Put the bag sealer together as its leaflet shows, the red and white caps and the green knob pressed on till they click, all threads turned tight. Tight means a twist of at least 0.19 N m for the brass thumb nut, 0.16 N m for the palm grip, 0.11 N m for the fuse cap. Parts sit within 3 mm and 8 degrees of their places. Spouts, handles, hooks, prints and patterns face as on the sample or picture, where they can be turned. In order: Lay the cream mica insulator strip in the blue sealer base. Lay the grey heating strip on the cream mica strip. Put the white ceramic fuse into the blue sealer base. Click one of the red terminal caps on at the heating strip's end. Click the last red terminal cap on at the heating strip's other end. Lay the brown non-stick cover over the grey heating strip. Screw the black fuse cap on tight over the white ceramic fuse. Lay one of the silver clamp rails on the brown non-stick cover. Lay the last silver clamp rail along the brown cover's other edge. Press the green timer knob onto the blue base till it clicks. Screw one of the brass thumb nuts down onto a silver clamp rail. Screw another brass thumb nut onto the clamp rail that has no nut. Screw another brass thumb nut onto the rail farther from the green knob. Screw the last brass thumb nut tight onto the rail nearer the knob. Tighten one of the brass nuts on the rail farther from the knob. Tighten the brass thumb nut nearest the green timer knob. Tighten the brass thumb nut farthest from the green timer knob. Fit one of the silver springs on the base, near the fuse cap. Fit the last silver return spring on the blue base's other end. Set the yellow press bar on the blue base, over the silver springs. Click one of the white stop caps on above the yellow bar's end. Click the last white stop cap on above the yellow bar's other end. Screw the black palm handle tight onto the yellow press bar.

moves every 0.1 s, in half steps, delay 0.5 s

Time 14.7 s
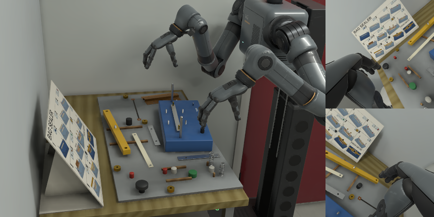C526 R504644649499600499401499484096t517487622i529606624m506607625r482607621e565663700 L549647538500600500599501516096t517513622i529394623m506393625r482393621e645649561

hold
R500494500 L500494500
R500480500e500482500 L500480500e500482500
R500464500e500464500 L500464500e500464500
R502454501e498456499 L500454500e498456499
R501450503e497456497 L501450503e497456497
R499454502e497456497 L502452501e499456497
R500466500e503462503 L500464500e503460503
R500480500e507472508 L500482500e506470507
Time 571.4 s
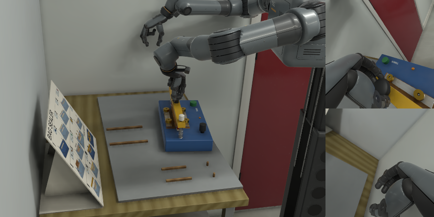C526 R494640710499600500400499498034t516522624i526572625m506572625r487540567e605603736 L520669630499600500445499417035t517479624i526427624m506428625r486457557e547591541

L499498502498608499500
L499498502498594499500
L499498502497560501500e509492544
L500498500499528502500
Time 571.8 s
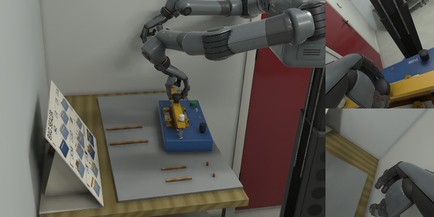C526 R494641710499600500400499498034t516522624i526572625m506572625r487540567e605603736 L520669630499600501404499473034t517478623i526428624m506428625r487458558e545593557

Lt500489498i500505499
hold
hold
hold
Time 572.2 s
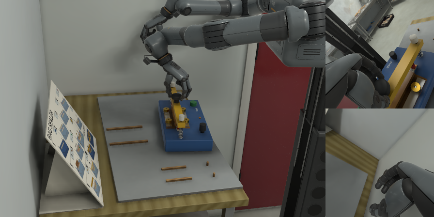C526 R494641710499600500400499498034t516522624i526572625m506572625r487540567e605603736 L520669630500600501410500544034t517479623i526428624m506428625r486457557e547592577

hold
hold
hold
L503498499
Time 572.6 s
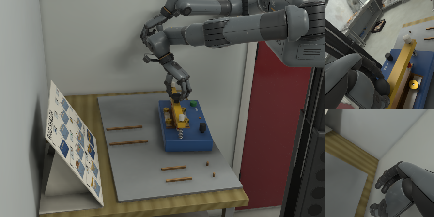C526 R494640710499600500400499498034t516522624i526572625m506572625r487540567e605603736 L520669630499600501413499550034t516479623i526428624m506428625r486457557e548591579

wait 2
Lt501491499m500506499
L500496500500498500500t500496500i500502500m500502500
L500496500500496500500t500501500i500499500m500499500
L500498500500488500500
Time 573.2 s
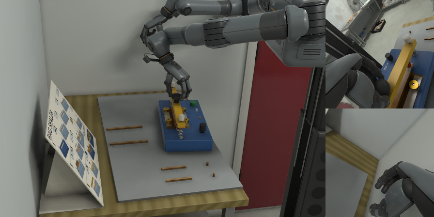C526 R494640710499600500400499498034t516522624i526572625m506572625r487540567e605603736 L520669630499600501413499550034t516479623i526428624m506428625r486457557e548591579

L500498500500450500500t500502500i500498500m500498500
L501500498500412500500t500502500i500498500m500498500e487504441
L499500497500396500500t500503500i500496500m500496500
L499500497500394500500e492502402
L502500496502392501500i500498500r500502504
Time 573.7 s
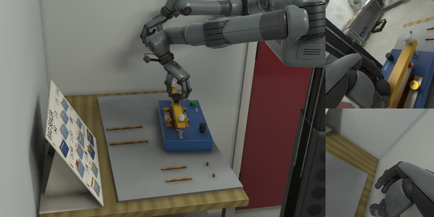C526 R494640710499600500400499498034t516522624i526572625m506572625r487540567e605603736 L520669630499600501413499548036t516480624i526428625m506427625r486457557e548591579

L503500499502392501500r500502506e502488389
L504500500503392499500t501501500r500502507
L502498501503396499500r500501505
L503498499502412501500r500501504e509458436
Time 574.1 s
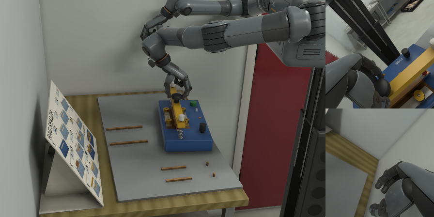C526 R494641710499600500400499498034t516522624i526572625m506572625r487540567e605603736 L520669630499600500400499495041t516482624i526425625m506425625r486457557e546592568

L503500499502428501500e503442464
L502500501502436501500r500500502
L500500500502444501500e495438496
L502500501500452500500
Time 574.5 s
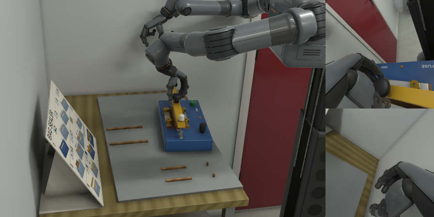C526 R494640710499600500400499498034t516522624i526572625m506572625r487540567e605603736 L519669630499600499443498418044t516483624i526423625m506422625r487459563e547588540

L504500502501456498500
L505500502501450498500
L503502499500438500500
L497500497501430503500
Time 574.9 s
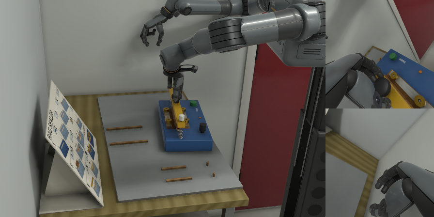C526 R494640710499600500400499498034t516522624i526572625m506572625r487540567e605603736 L519669630499600499489499401045t517484624i526423625m506422625r487460566e547578535

L496498498501418503500
L497498501501402503500e525590509
L498500504499394502500
L498500504499392502500
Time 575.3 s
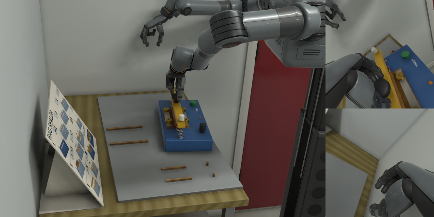C526 R494641710499600500400499498034t516522624i526572625m506572625r487540567e605603736 L520669631500600498526498403045t517484624i526423625m506422625r487460567e548578532

L499500502499392502500e503564576
L499500502499392502500
L501500503497404501500e509548587
L504500502498422499500
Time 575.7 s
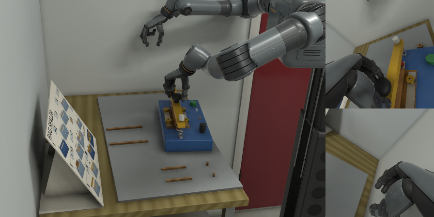C526 R494640710499600500400499498034t516522624i526572625m506572625r487540567e605603736 L520669630501600500584499445045t517484624i526423625m506422625r487460567e555603530

L502500501498452499500
L500500500498482499500
L501500498
hold
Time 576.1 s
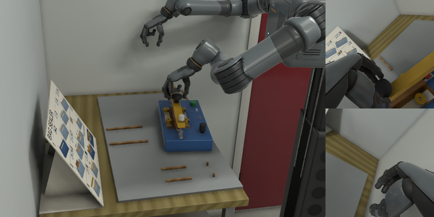C526 R494640710499600500400499498034t516522624i526572625m506572625r487540567e605603736 L520669630500600501597499522045t517484624i526423625m506422625r487460567e557616547

hold
hold
hold
L499502502
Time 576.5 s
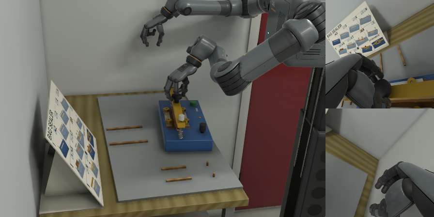C526 R494641710499600500400499498034t516522624i526572625m506572625r487540567e605603736 L520669630501600501587499550045t517484624i526423625m506422625r487460567e558619553

hold
L500500500
hold
hold
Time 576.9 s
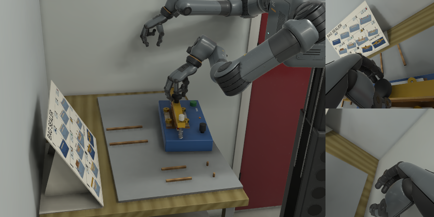C526 R494640710499600500400499498034t516522624i526572625m506572625r487540567e605603736 L520669630501600501587499550045t517484624i526423625m506422625r487460567e558619553

Lt500496500i500504500m500505499
L500500500499502502500t500495500i500505500m500506499
L501500498499504502500t500495500
L501500498500512500500t500499500i500501500m500501500
L500500500500548500500t500493499i500502500m500502500r500500499e488472455
L501500498500588500500t500486497i500506499m500505498r500500497
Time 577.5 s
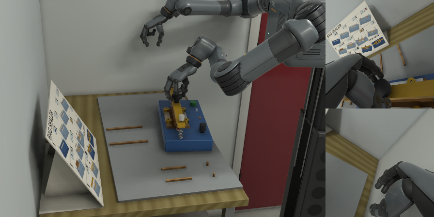C526 R494640710499600500400499498034t516522624i526572625m506572625r487540567e605603736 L520669630501600501587499550045t517484624i526423625m506422625r487460567e558619553

L502500496501604498500t501482496i499508498m500508497
L500500496501608498500t501484496r500500497e493438413
L499498497500608500500t500483496i499509498m500510497r500500497
L501498498500608500500m500509498e493428442
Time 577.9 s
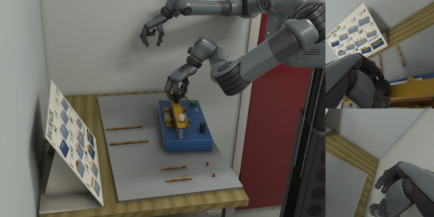C526 R494640710499600500400499498034t516522624i526572625m506572625r487540567e605603736 L520669630500600500589500546037t517480624i526427625m506428624r487460567e558619552

L500500500501608498500r500500497
L500500500501604498500r500500497e472398494
L499498497503580499500
L498498499503554499500t501485497i499507499r500499497
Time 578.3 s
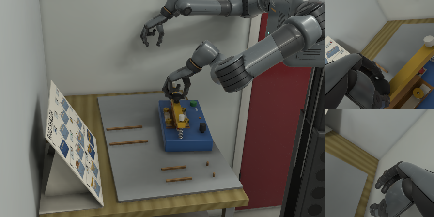C526 R494640710499600500400499498034t516522624i526572625m506572625r487540567e605603736 L520669630500600499597499475033t518478623i526428624m506428624r487460564e555608535

L500500500501542498500t501486497m500508498
L498500499498538499500
Re500498500 L496500498498538499500t501488498i500506499m500507498r500499499e483438552
Re502498501 L496500498500538500500t500489498i500505499m500506498e493492521
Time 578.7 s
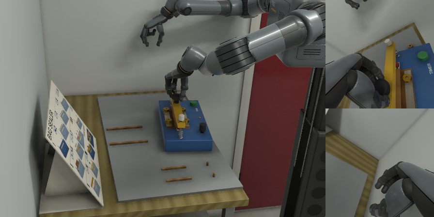C526 R494640710499600500400499498034t516522624i526572625m506572625r487540567e605603736 L520669630499600498549499413033t517478623i526429624m506428624r487459560e552589527

L500500500500540500500r500499499e502540490
L500500500498540499500t499489498m500505499e507566485
Re498502499 L498500499498548499500
L498500499498574499500
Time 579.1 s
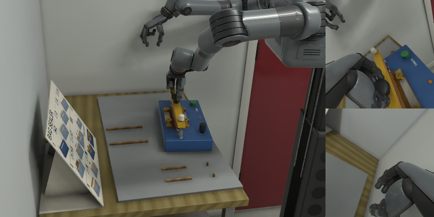C526 R494640710499600500400499498034t516522624i526572625m506572625r487540567e605603736 L520669630499600500515500401033t517478623i526429624m506428624r487459557e547572535

L498500499498598499500
L497500501501606498500
L497500501501608498500t499490498i500505499e491524601
L498500499498610499500
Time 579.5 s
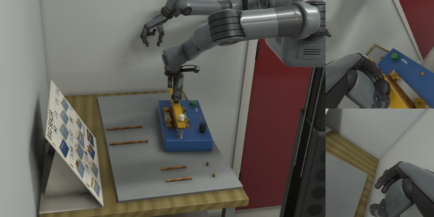C526 R494640710499600500400499498034t516522624i526572625m506572625r487540567e605602736 L520669630499600499485499401034t517479623i526429624m506428624r486457556e546577536

L500500500497610501500
L500500500497608501500e508492607
L500500500497602501500
L500498500497582501500
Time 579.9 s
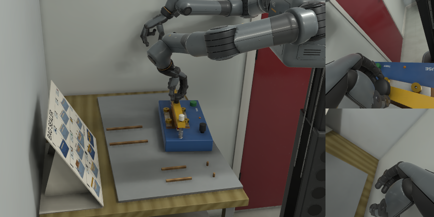C526 R494640710499600500400499498034t516522624i526572625m506572625r487540567e605603736 L520669630499600500428499431034t517479623i526428624m506428624r486457556e546590547

L500498500497558501500e509494539
L500500500497530501500
L500500500499510502500
hold
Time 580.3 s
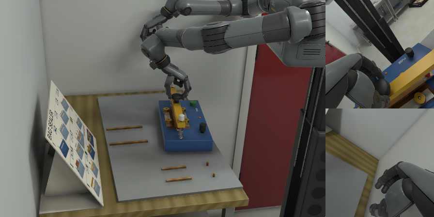C526 R494640710499600500400499498034t516522624i526572625m506572625r487540567e605603736 L520669630499600502400499506034t517479623i526428624m506428625r486457556e546591570

hold
L500498500497498501500t500494499i500503500m500504499
Lt500499500i500501500m500501500
L500500500500496500500t500501500i500499500m500499500
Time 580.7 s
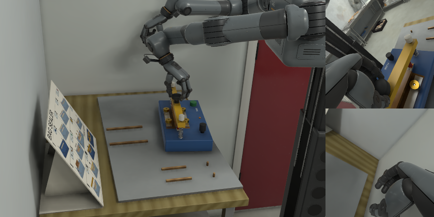C526 R494640710499600500400499498034t516522624i526572625m506572625r487540567e605603736 L520669630500600501413499549034t517478623i526428624m506428625r486457556e548590580

L501500498500486500500t500501500i500499500m500499500
L501500498500450500500t500502500i500498500m500498500
L500500500502414501500t500502500i500497500m500497500e485500441
L499500497502396501500t500503500i500496500m500496500
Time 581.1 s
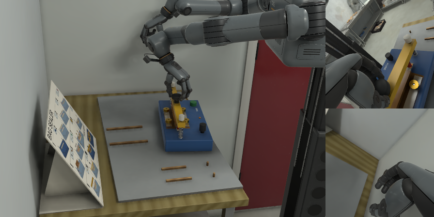C526 R494640710499600500400499498034t516522624i526572625m506572625r487540567e605603736 L520669630499600500413499549034t517479623i526428625m506428625r486457556e548590580

L500498496500390500500r500500501e489496398
L500498496500390500500i500499500r500501505
L501500498502390501500r500503506e501484391
L503500499502390501500r500502507
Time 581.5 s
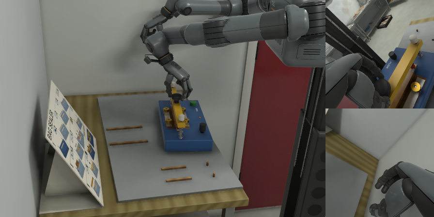C526 R494640710499600500400499498034t516522624i526572625m506572625r487540567e605603736 L520669631499600500406499533038t516481624i526427625m506426625r486457556e547590577

L503498499503394499500r500501505e510460410
L503500499503414499500r500500504
L503500499502434501500e503440475
Re498496499 L502500501502442501500r500500502
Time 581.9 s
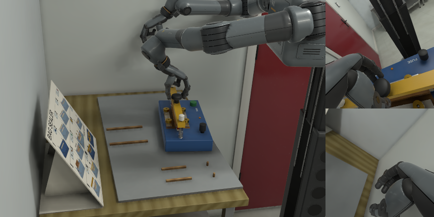C526 R494640710499600500400499498034t516522624i526572625m506572625r487540567e605603736 L519669630498600499411498455044t516483624i526423625m506422625r487458557e545589557

L502500501502450501500e495424515
L503500499502472501500
L500496500502492501500
hold
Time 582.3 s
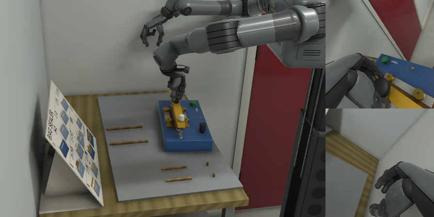C526 R494640710499600500400499498034t516522624i526572625m506572625r487540567e605603736 L519669630499600498466498406044t516484624i526423625m506422625r487460565e546581539

hold
hold
Lt500499500m500501500
Lt500495500i500505500m500505500
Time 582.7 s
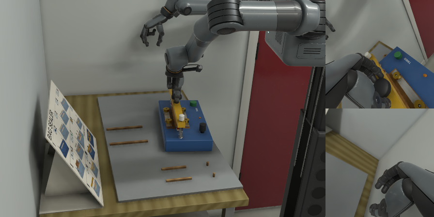C526 R494640710499600500400499498034t516522624i526572625m506572625r487540567e605602736 L520669630499600499499499400044t516484624i526423625m506422625r487460567e545567540

L500500500500502500500m500506500
L498500499500504500500t500495500i500505500m500505500
L498500499500510500500t501497499i500501499m500501499
L500500500500532500500t501491498i500504499m500504498r500500497e505560478
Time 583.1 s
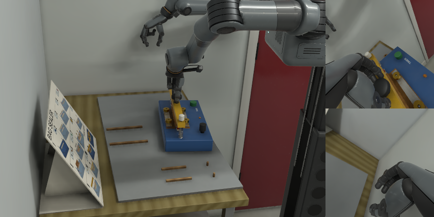C526 R494640710499600500400499498034t516522624i526572625m506572625r487540567e605602736 L520669630499600500500500400044t516484624i526423625m506422625r487460567e545567540

L498500499498554499500t501484496i499507498m500507497e508594482
L499498497499566497500t500484497i499508499r500500497
L498500499501582498500t500484497i499510499m500508498r500500497
L499500502500598500500m500509498r500500497
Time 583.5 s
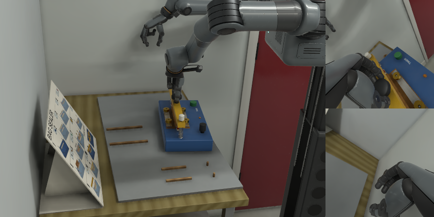C526 R494640710499600500400499498034t516522624i526572625m506572625r487540567e605602736 L520669630499600499498499400036t516480624i526427625m506427625r487460567e545568540

L501498503500606500500i499510498r500500497e488524598
L501500503500608500500t501486497i499509498m500508498r500500497
L499500502499610502500t501488498i500506499m500506499
L500500500499610502500t500490498i500505499m500505499r500499497e504494612
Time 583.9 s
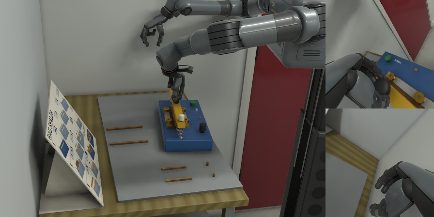C526 R494640710499600500400499498034t516522624i526572625m506572625r487540567e605603736 L520669630499600499464499407034t517477623i526427624m506427624r487460564e546584538

L499500502497610501500t500492498m500504499
L499500502497606501500t500493499i500504499e517488584
L500500500497572501500m500503499r500499499
L498500499497528503500t500491498i500505499m500504498
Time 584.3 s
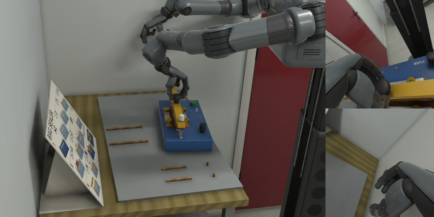C526 R494640710499600500400499498034t516522624i526572625m506572625r487540567e605603736 L520669630499600501409500459033t517477623i526428625m506428624r487460560e545591557

L498500499498506504500t500489498m500505498r500499499
Li500506499r500499499
Li500505499m500505499
L498498499500496500500t500496500i500502500m500502500
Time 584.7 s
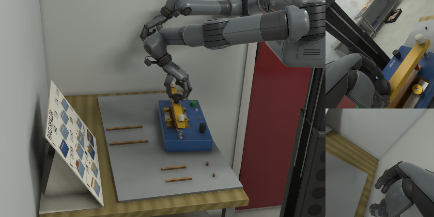C526 R494640710499600500400499498034t516522624i526572625m506572625r487540567e605603736 L520669631501600502410500544034t517478623i526427625m506428625r487459557e548590579

L500498500500490500500t500501500i500499500m500499500r500501501
L501500498500458500500m500499500
L501500498502418501500t501502500i500498500m500498500e485502445
L499500497502396501500t501502500i500498500m500498500
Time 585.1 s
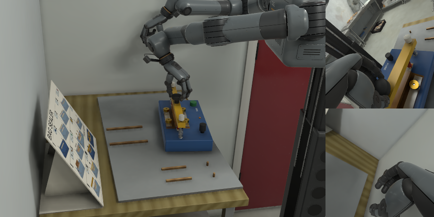C526 R494640710499600500400499498034t516522624i526572625m506572625r487540567e605603736 L520669630499600501413499550034t516478623i526427624m506428624r486458556e548590580

L500500496500392500500t501503500i500497500m500497500e487496402
L499500497500392500500
L501500498502392501500e501486391
L502498501502392501500
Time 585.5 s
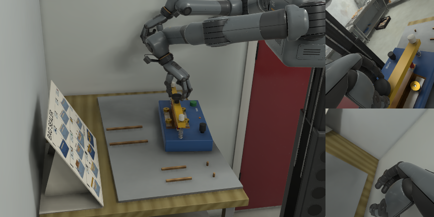C526 R494641710499600500400499498034t516522624i526572625m506572625r487540567e605603736 L520669631499600501404499528037t516480623i526426625m506426625r487458557e546590574

L503498499503392499500e511462408
L503500499503408499500i500501500
L502500501502430501500e502444470
L502500501502442501500e497430497
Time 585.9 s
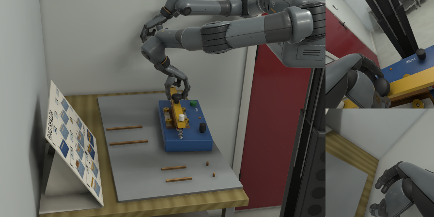C526 R494640710499600500400499498034t516522624i526572625m506572625r487540567e605603736 L519670630498600499409498458042t517482623i526423625m506423625r487458557e544589558

L500500500502448501500
L502500501502466501500
hold
Lt500501500r500501503
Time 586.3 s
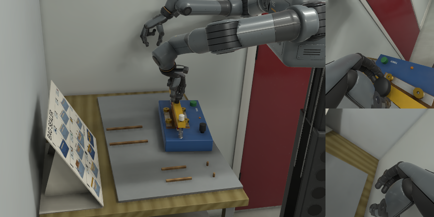C526 R494640710499600500400499498034t516522624i526572625m506572625r487540567e605603736 L519669630499600499464498407043t517483623i526423625m506423625r487458557e546582539

Lr500501505
Li500499500r500502506
Lr500501506
Lt500495500i500505500m500505500r500500505
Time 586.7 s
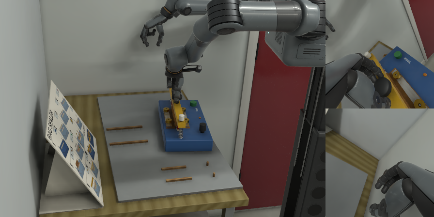C526 R494641710499600500400499498034t516522624i526572625m506572625r487540567e605603736 L520669630499600499500499400043t517483623i526423625m506423625r487458557e545567541

L500500500501502498500
L501500498501504498500m500505500
L501500498500506500500i500501500m500500499
L500500500500518500500t501492499i500504499m500503499r500500498
